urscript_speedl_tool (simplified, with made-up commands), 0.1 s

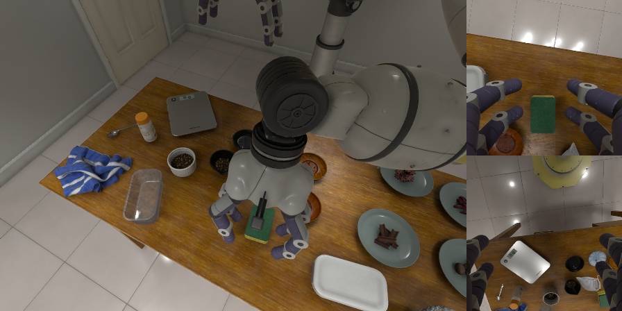R 15 348 741, 0 100 0, 84 0 -54, 202, tips 29 -117 235, 29 116 235, -29 116 235, -29 -116 235. L 48 542 176, -8 97 -23, -95 0 31, 83, tips 29 54 235, 29 -54 234, -29 -54 235, -29 54 235. Camera 1342, -1 81 58, 100 1 0

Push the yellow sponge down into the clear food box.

right: speedl(in_tool([0.000, 0.000, 0.000, 0.00, 0.00, 0.00]), a=5)
right: rq_move(0)
right: set_thumb([0.000, 0.000, 0.000])
right: set_index([0.000, 0.000, 0.000])
right: set_middle([0.000, 0.000, 0.000])
right: set_ring([0.000, 0.000, 0.000])
left: speedl(in_tool([-0.015, -0.002, 0.098, 0.00, 0.00, 0.00]), a=5)
left: rq_move(150)
left: set_thumb([0.000, 0.000, 0.000])
left: set_index([0.000, 0.000, 0.000])
left: set_middle([0.000, 0.000, 0.000])
left: set_ring([0.000, 0.000, 0.000])
